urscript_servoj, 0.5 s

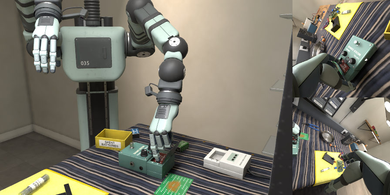R joints 152 5 37 94 38 -22 -3, 553 -69 266, 0 0 -100, 100 0 0, 81, tips 13 -10 103, 18 89 104, 3 90 105, -11 90 102. L joints 120 -12 -26 76 -39 -14 -18, 605 192 50, -6 22 -97, -76 62 19, 45, tips 13 0 105, 13 -78 106, 6 -37 62, -8 -34 56. Torso joints 655. Camera 1171 50 348, -95 16 -26, 17 99 0
servoj([2.6479, 0.0826, 0.6405, 1.6319, 0.6591, -0.3834, -0.0457]) # right
rq_move(0) # right
set_thumb([0.013, -0.010, 0.103]) # right
set_index([0.018, 0.089, 0.104]) # right
set_middle([0.003, 0.090, 0.105]) # right
set_ring([-0.011, 0.090, 0.102]) # right
servoj([2.0902, -0.2142, -0.4529, 1.3326, -0.6830, -0.2392, -0.3180]) # left
rq_move(112) # left
set_thumb([0.013, 0.000, 0.105]) # left
set_index([0.013, -0.078, 0.106]) # left
set_middle([0.006, -0.037, 0.062]) # left
set_ring([-0.008, -0.034, 0.056]) # left
set_torso([0.655])

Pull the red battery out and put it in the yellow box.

servoj([2.6406, 0.0778, 0.6381, 1.6197, 0.6579, -0.3877, -0.0492]) # right
servoj([2.0577, -0.2074, -0.4479, 1.3068, -0.6709, -0.2421, -0.3151]) # left
rq_move(102) # left
set_thumb([0.013, 0.002, 0.104]) # left
set_index([0.013, -0.082, 0.105]) # left
set_middle([0.006, -0.037, 0.063]) # left
set_ring([-0.009, -0.034, 0.056]) # left
